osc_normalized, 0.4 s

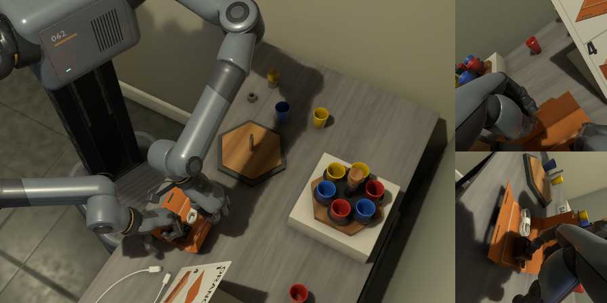R 540 -104 47, 45 1 -89, -2 100 0, 45, tips 16 5 121, 27 88 123, 6 44 75, -13 41 67. L 567 -2 107, -8 -4 -100, -87 -49 9, 0, tips 17 -47 121, 25 -60 124, 6 -64 123, -14 -64 121. Camera 1038 -282 1307, -41 31 -86, 62 78 -2

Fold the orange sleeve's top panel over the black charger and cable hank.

[0.000, 0.000, 0.000, 0.000, 0.000, 0.000, 0.05, 0.000, 0.000, 0.000, 0.000, 0.000, 0.000, 0.000, 0.000, 0.000, 0.000, 0.000, 0.000, -0.024, -0.017, 0.027, 0.000, 0.000, 0.000, 0.99, 0.000, 0.000, 0.000, 0.000, 0.000, 0.000, 0.000, 0.008, 0.002, 0.001, 0.013, 0.000]
